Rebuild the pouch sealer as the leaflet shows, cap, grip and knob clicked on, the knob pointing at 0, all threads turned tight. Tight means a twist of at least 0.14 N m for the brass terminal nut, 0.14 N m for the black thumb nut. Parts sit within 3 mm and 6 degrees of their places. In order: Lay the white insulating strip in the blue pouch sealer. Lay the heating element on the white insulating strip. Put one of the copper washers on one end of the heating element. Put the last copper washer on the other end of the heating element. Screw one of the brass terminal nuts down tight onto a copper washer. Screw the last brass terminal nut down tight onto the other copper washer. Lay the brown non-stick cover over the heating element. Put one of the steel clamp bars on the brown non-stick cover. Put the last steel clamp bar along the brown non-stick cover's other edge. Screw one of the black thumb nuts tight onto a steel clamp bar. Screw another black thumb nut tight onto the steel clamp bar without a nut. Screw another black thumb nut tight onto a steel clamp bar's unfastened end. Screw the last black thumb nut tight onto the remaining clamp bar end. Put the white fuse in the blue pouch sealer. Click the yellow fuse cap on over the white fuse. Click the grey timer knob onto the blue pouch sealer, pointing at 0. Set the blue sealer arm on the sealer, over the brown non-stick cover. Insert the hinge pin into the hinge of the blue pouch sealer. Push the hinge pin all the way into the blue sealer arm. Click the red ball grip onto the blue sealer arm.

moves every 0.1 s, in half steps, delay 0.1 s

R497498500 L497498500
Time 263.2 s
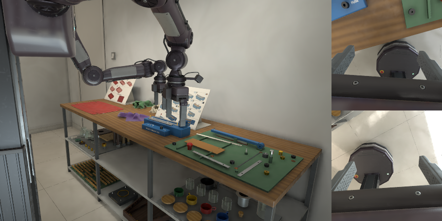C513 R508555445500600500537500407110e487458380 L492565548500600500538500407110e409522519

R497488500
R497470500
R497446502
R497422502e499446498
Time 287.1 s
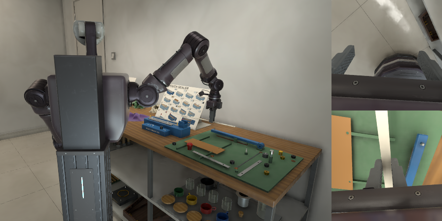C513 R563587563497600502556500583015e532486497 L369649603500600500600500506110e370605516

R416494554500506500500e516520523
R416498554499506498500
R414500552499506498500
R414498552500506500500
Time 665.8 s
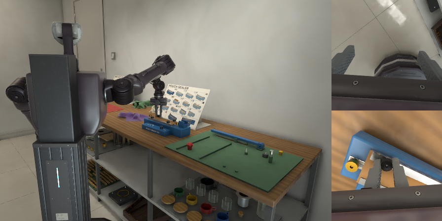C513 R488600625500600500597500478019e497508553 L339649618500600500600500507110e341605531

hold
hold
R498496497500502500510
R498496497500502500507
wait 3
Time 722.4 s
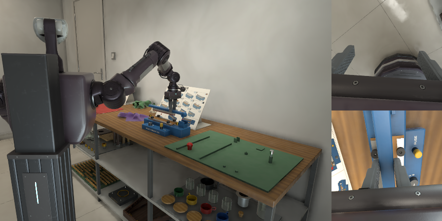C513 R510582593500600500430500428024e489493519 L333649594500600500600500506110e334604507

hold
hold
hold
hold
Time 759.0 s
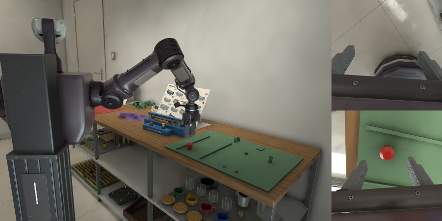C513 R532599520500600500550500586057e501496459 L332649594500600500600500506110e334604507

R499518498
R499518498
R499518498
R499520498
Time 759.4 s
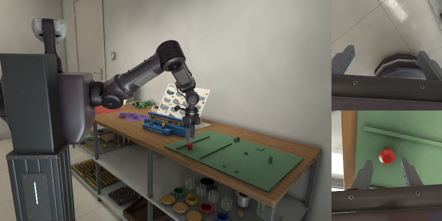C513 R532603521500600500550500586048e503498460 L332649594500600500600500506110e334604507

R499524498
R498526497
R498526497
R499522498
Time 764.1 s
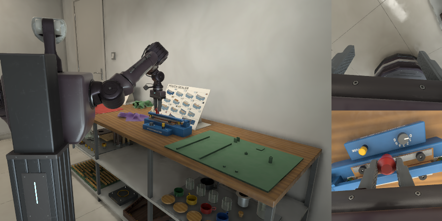C513 R485582599500600499433500574031e485495525 L332649594500600500600500506110e334604507

R488492514
R497496502502498499500
hold
hold
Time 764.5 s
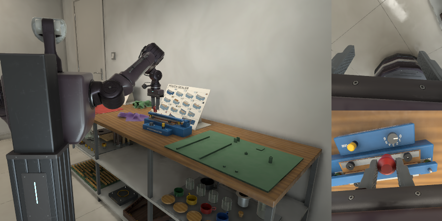C513 R483581602501600500429501571031e483495526 L332649594500600500600500506110e334604507

hold
R498498497
B503501500
B511503500
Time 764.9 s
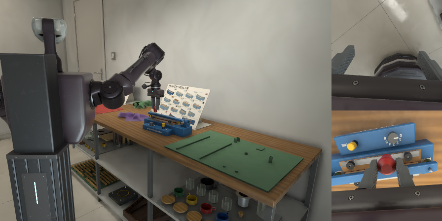C513 R483581603501600500430500571031e483495527 L332648594500600500600500506110e334604507

B523506500
B533509500
B539511500
B541511500
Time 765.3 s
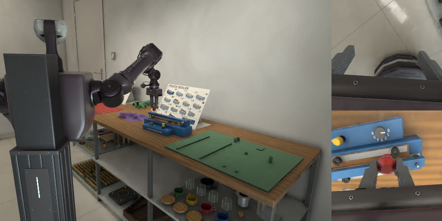C513 R479582615501600500430501571031e478495540 L328649607500600500600500506110e329604520

B538510500
B530508500
B519505500
B508502500
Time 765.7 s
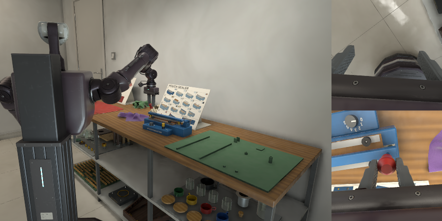C513 R474581629501600499430501571031e474495552 L323649620500600499600500506110e325604533

hold
hold
hold
hold
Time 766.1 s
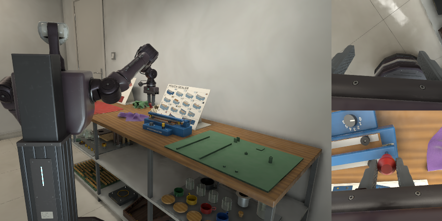C513 R474581628500600500430500571031e474495553 L324648620500600500600500506110e325604533

hold
hold
hold
hold
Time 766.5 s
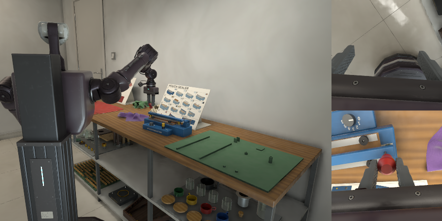C513 R474581629501600500430501571031e474495553 L323649620500600500600500506110e325604533

hold
R499500496
R500500493
R500504493
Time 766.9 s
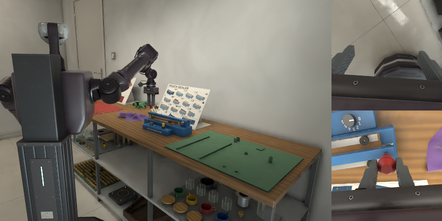C513 R474582628501600500430501571031e474495553 L323649620500600500600500506110e325604533

R498508494
R498512497
R499512498
R499514498501500502500
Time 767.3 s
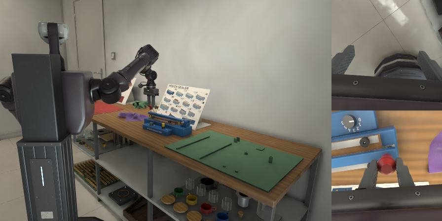C513 R474584628501600500430501571031e475496553 L323649620500600500600500506110e325604533

R498518497
R499520496
R499520498
R499518498
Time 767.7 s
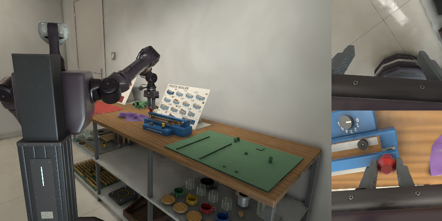C513 R475588628500600500430500571031e477498553 L323649620500600500600500506110e325604533

R498522497
R498524497
R500522497
hold
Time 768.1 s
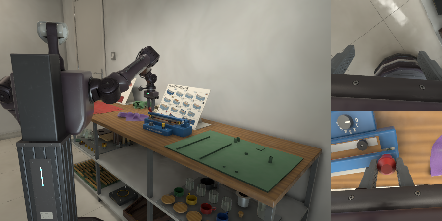C513 R474588628500600501430500571031e476498554 L323649620500600500600500506110e325604533

hold
R500514497
R499508496
R499500496
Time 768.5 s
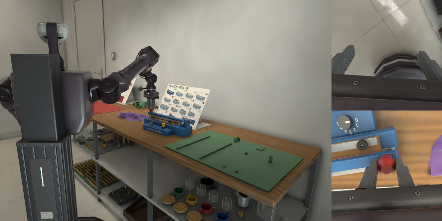C513 R474588628500600500430500571031e476498554 L323649620500600500600500506110e325604533

R499494496
R499488496
R498482497
hold
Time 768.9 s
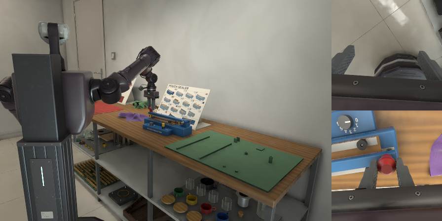C513 R474587628499600501430499571031e477497552 L323649620500600500600500506110e325604533

hold
hold
hold
R499500496
R499504496
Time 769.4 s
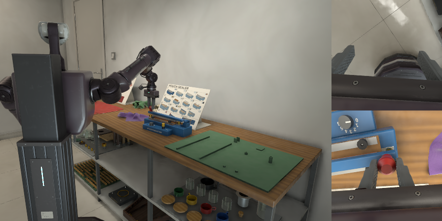C513 R474587628499600501430499571031e477497552 L323649620500600500600500506110e325604533

R499506496
R499506498
hold
hold
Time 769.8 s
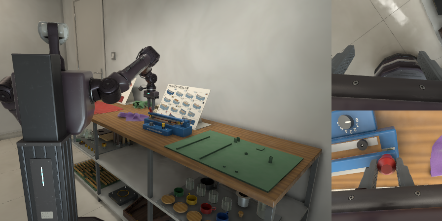C513 R474588628500600500430500571031e476498553 L323649620500600500600500506110e325604533

hold
hold
R499500496
hold
hold
R499500496500500500512
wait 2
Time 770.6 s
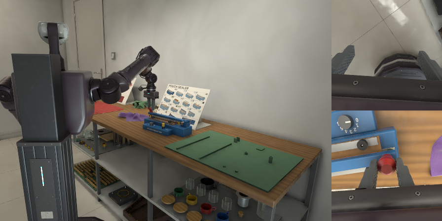C513 R474588628500600500430500571031e476498553 L323649620500600500600500506110e325604533

hold
hold
hold
R496492498
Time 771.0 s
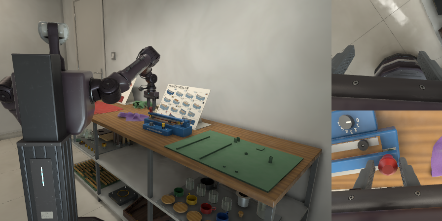C513 R475589627500600500430500571043e477498553 L323649620500600500600500506110e325604533

R496484498
R499474498
R499468498
R492462493
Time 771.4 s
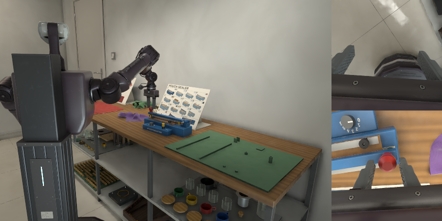C513 R475584628500600500430500571043e476496552 L323649620500600500600500506110e325604533

R485454486
R469452471
R446456450
R433464435
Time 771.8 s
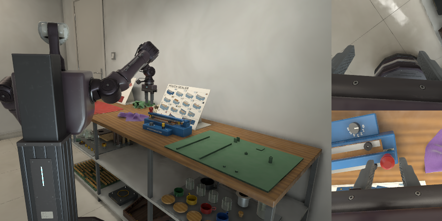C513 R468575622500600500430500571043e476491546 L323649620500600500600500506110e325604533

R429466430
R431468436e513490471
R440472445
R453480455
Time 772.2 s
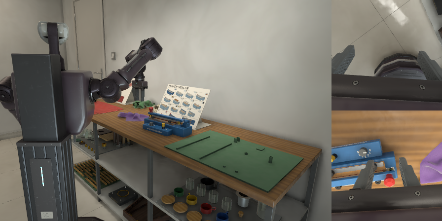C513 R453568607501600501430500571043e480488537 L323649620500600500600500506110e325604533

R465484469
R477490479e491490494
hold
hold
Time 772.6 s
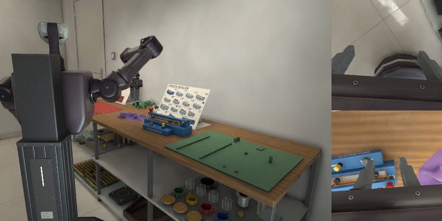C513 R449566603500600500430500571043e480486535 L323649620500600500600500506110e325604533

hold
hold
hold
hold
